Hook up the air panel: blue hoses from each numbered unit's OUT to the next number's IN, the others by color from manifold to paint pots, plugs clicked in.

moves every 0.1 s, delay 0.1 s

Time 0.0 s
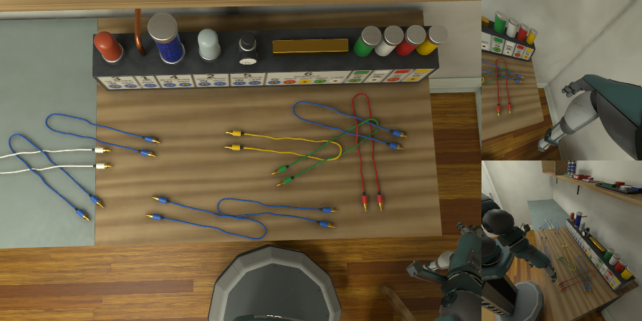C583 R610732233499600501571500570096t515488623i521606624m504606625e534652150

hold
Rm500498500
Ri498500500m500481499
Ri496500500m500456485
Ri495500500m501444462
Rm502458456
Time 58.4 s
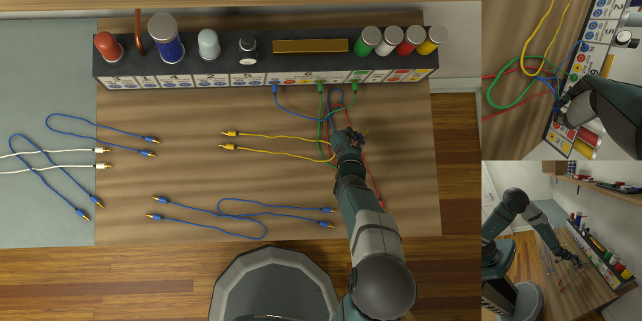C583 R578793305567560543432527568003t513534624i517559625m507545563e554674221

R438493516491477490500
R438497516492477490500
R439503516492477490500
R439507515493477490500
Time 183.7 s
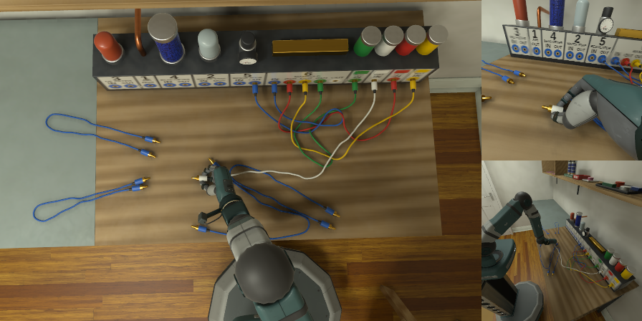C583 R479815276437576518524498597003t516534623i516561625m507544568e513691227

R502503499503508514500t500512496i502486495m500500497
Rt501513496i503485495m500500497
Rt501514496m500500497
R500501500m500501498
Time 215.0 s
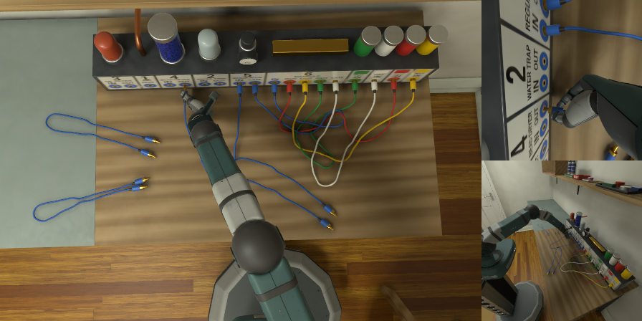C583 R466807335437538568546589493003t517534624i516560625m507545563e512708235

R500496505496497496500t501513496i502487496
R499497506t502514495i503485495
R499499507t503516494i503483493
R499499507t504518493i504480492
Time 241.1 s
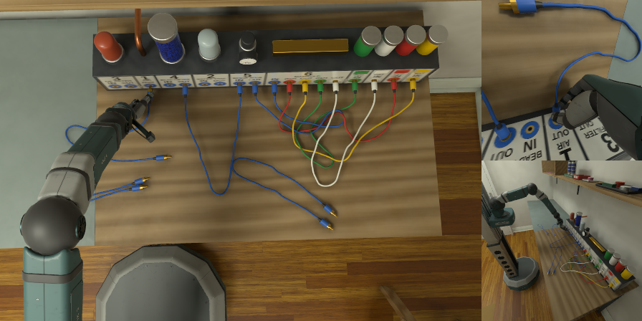C583 R438807334548550572441579485004t516534624i516559625m507545563e425690245

R502498506t501511497i502489496
R502499507t500513496i502487495
R501500507t500515495i502485494
R501500508t500517494i503482493
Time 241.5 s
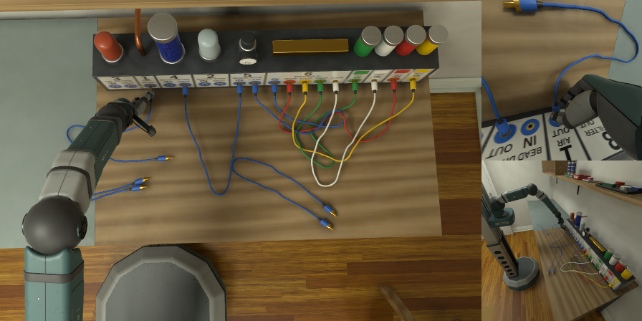C583 R439806335547551572442579482003t517534624i516559625m507545563e425691245

R500500509t500519493i504481492
R500500507t500520493i503480492
Rt499519493
R501500505
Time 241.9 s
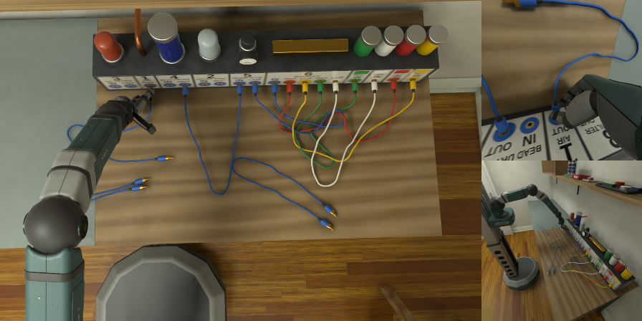C583 R439806336547551572442579482002t517535623i516559625m507545563e425692245

hold
Rt499514495i503484494
R500500503t500505499i501494499
R500500501t500499500i500501500
R500500496501500500500t500497500i500503500
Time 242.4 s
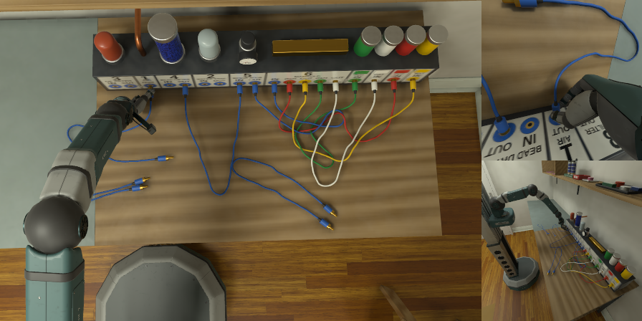C583 R439806336547551572442579482003t518534624i516560625m507545563e425691245

R501501491502501500500t499500500i500499500
R501502485502502501500t500501500i500499500
R501501482502502501500
R501500487i500498499
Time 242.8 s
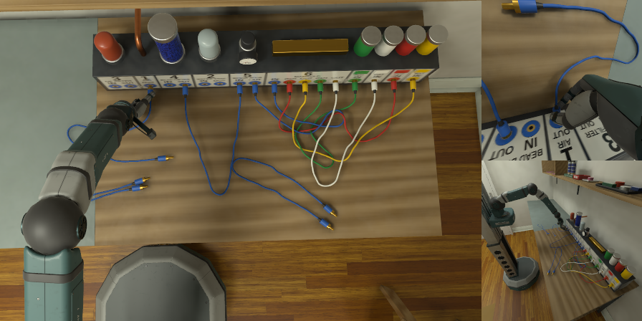C583 R439807332548550572441579485005t517533624i515561625m507545563e425688244

R500500495501500500500t500499500i500500499m500500502
Rt499498500i500501500m500498506
Rt498498500m500499504
Ri499501501m500499507
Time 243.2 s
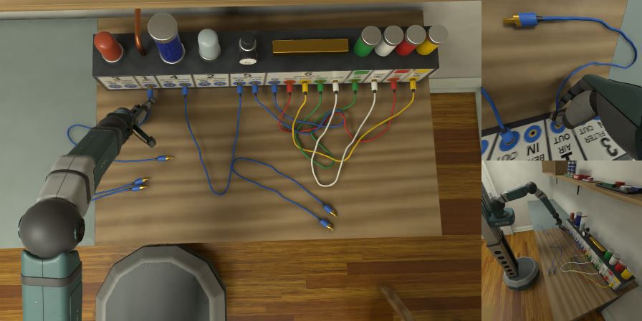C583 R439807329548549573441579486005t517532624i516562625m507544566e425687244

Rt499499500i500501500
R500501500t499504500i500496500m499500506
R500502501i501495500
hold
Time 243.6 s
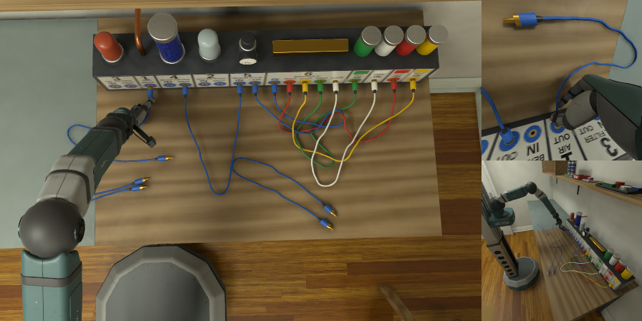C583 R439807329548549573441579486004t515533624i515561625m506544573e425687244

Rt500503500i501495500m500500501
R500500501t500503500i500495500
R500499502i500495500
R500498505t500499500i500497500
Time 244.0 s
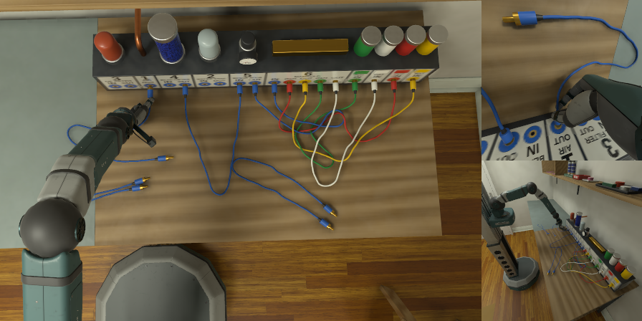C583 R439807330548549573441579486000t515537624i516556626m506544574e425688244

R500496510t500506498i501492497m500500499
R500496513t501512497i503487495m500500497
R499495515t500515495i503484493
R499495517m500500497
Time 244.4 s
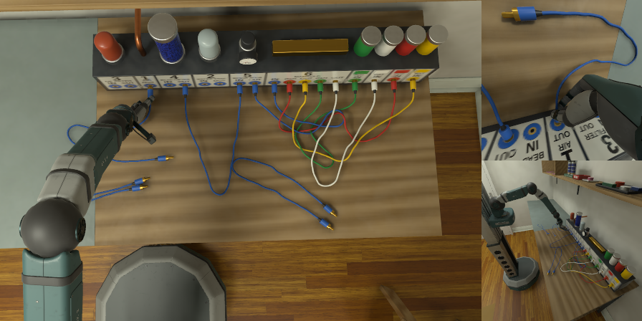C583 R439806332548550572441579485000t518538624i517555626m506544572e425689244

R498495519m500500497
R499495519m500500497
hold
Rm500500497
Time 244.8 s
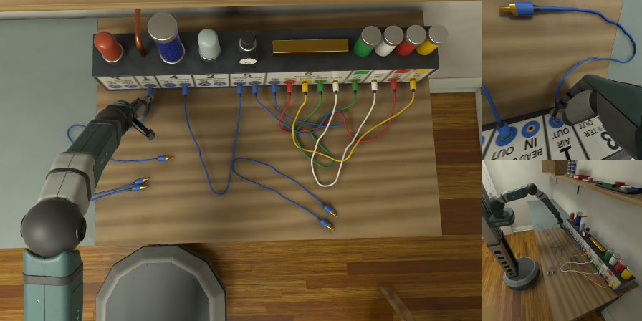C583 R439806333548551571440579484000t520539624i517556626m506544569e425690244

R499495515
hold
R499497510t497510497i502485495
R499499501t496501499i500495498m500500502
